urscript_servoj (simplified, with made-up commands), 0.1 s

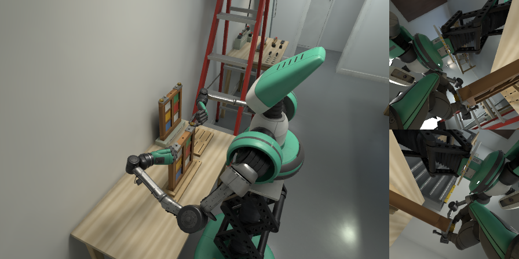R joints 27 48 -25 97 131 -89 -160, 401 -116 333, 31 92 -25, -95 33 0, 9, tips 15 30 124, 16 63 125, 6 45 63, -10 43 56, -22 41 51. L joints 31 44 -26 90 131 -100 -163, 398 131 334, 19 -95 -24, 98 20 1, 7, tips 15 -33 123, 15 -65 125, 7 -45 62, -10 -42 56, -22 -42 51. Torso joints 365. Base. Camera -33 886 1158, 30 -72 -62, -90 -43 5
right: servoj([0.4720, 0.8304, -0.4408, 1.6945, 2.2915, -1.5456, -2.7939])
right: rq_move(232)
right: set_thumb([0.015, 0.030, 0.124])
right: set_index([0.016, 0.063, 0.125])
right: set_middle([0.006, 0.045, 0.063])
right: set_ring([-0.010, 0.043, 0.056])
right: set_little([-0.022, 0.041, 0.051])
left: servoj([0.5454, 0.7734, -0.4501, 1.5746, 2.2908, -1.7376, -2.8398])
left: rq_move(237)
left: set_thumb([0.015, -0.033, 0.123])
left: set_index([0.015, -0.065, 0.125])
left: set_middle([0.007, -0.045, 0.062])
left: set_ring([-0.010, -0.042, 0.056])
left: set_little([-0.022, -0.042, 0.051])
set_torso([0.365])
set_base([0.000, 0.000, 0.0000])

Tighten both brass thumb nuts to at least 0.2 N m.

right: servoj([0.4574, 0.8374, -0.4315, 1.7076, 2.2912, -1.5251, -2.7920])
right: rq_move(255)
right: set_thumb([0.021, 0.071, 0.103])
right: set_index([0.023, 0.023, 0.102])
right: set_ring([-0.010, 0.043, 0.055])
right: set_little([-0.021, 0.041, 0.051])
left: servoj([0.5472, 0.7708, -0.4517, 1.5739, 2.2898, -1.7367, -2.8395])
left: rq_move(255)
left: set_thumb([0.020, -0.072, 0.102])
left: set_index([0.024, -0.021, 0.099])
left: set_ring([-0.010, -0.042, 0.057])
left: set_little([-0.021, -0.042, 0.050])
set_base([0.000, 0.000, -0.0001])
